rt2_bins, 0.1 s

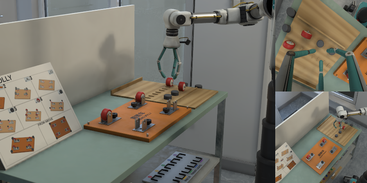R 500 -454 110, 1 1 -100, 20 98 1, 46, tips 0 -29 199, 25 15 200, -26 15 199. Base. Camera 143 1662 636, 23 -93 -27, -97 -24 0

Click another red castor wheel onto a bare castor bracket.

0 121 113 125 128 128 129 188 128 128 128 128 128 128 128 128 128 128 128 128
